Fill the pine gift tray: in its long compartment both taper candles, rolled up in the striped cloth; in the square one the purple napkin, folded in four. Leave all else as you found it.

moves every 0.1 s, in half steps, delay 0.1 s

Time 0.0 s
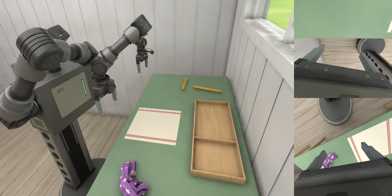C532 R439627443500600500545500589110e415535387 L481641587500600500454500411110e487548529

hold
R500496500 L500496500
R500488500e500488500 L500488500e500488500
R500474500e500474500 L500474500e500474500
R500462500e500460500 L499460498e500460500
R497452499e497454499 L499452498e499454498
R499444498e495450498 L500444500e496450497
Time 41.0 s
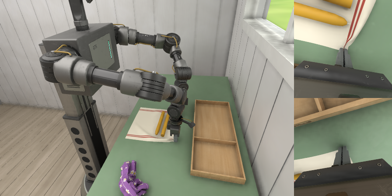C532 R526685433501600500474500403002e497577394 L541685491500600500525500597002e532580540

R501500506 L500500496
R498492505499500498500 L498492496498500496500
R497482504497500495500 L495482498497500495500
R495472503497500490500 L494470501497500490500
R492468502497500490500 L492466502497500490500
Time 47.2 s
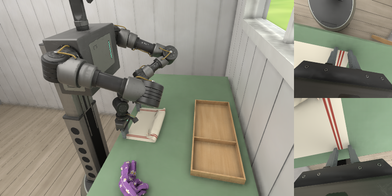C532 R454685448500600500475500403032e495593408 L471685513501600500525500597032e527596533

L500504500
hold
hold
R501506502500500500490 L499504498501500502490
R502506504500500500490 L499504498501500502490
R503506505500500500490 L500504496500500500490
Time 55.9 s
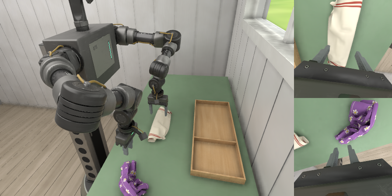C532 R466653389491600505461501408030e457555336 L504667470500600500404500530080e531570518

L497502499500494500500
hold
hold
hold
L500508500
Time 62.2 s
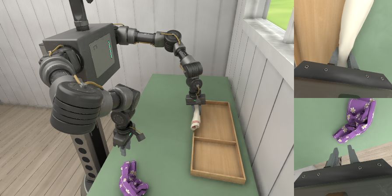C532 R465653388491599504462501408030e455555335 L566673474516599495405517525025e532572524

L554510486494500474500e497510490
L547514487494500474500
L542516490493500477500
L534518492495500482500
L529518494497500486500
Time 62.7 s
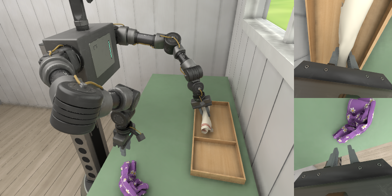C532 R465653388491599504462501408030e455555335 L579676471537592490411538524025e531576523

L520516495496500488500
L514514497497500490500
L508510498
L504504500
L502500499499500498500
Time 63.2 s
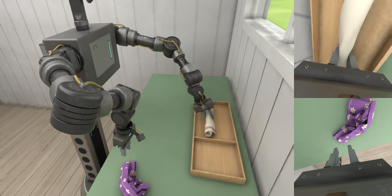C532 R465653388491599504462501408030e455555335 L584680469545589488414547523025e530580521

hold
hold
hold
L500500500500500500510
L500500500500500500505
L500500500
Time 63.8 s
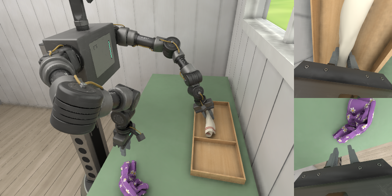C532 R465653388491599504462501408030e455555335 L584681469546588488415547523025e530581521

hold
L501498502500500500505
hold
L500498500500500500512
L497496499
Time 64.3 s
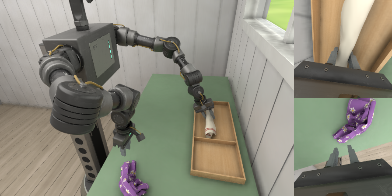C532 R464653388491599504462501408030e455555335 L585680469546588488415547523038e530581522

L492498502501500502507
L492494502
L490494503500500500510
L492492502
L490492503
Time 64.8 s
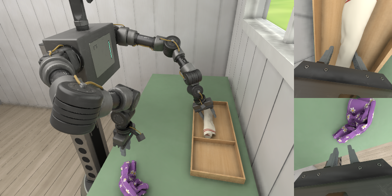C532 R464653388491599505462501408030e455555335 L583679469545588488415547523058e530580522

L490486503
L487478505
L480468505
L477458507
L475452508
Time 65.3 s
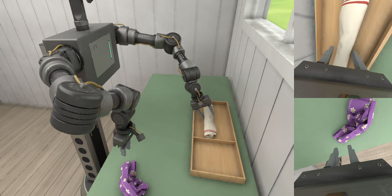C532 R465653388491599505462501408030e455555335 L579674471546588488415547523058e532576526

L476458505e507460514
L484468504
L490482503
hold
L500498500
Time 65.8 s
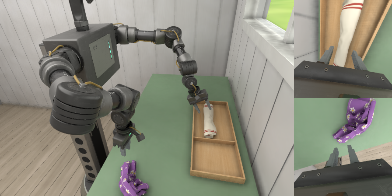C532 R464653388491599505462501408030e455555335 L575666472546588488415547523058e533568530

hold
hold
R494506501499496498500 L491492500498500505500
R488514504499492494500 L480482501496500511509
R478528509497486490500 L464466505492500520500
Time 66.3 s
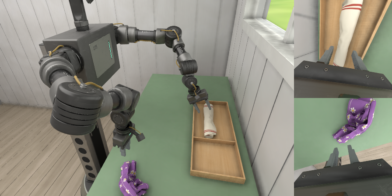C532 R464654389492600504463501407030e455555335 L574665472544589487414545522058e533567530

R471542513495482487500 L448456508489500528513
R466558513495484489500 L434448511483502533500
R466570513496490493500e501584506 L421450513479502533506
R471574510498494496500e491584505 L415452518471500531500
R478570509e486574503 L411456523464498527507
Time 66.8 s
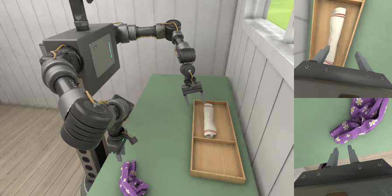C532 R457667391499600500474500403030e457568336 L559654474522594475405527518081e534560543

R488562504 L410460530456496524500
R495550503 L410466534454494523505e462530647
R498542501 L413470537451494523500e450534649
R499536503 L415472532450494521507
R500530500 L424478523453494517500
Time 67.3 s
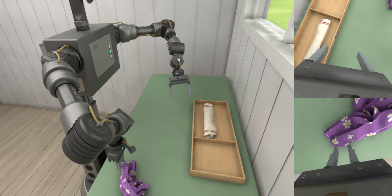C532 R455681392500600500475500403030e454582337 L538645482506582443401512507099e528564576

R502520499 L435482513456496515500
R499514498 L443488507460498514500
R499510498 L450488503463498512500
R500508500 L461492502471498508500
L474494502480498505500
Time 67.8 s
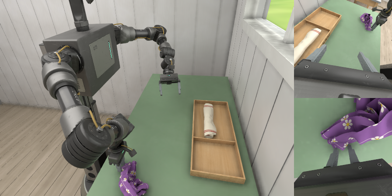C532 R455685392500600500475500403030e452586337 L523641485499558419400502502100e514576598

R498506501 L487498500490500503500
hold
hold
hold
hold
R498506501500500500490
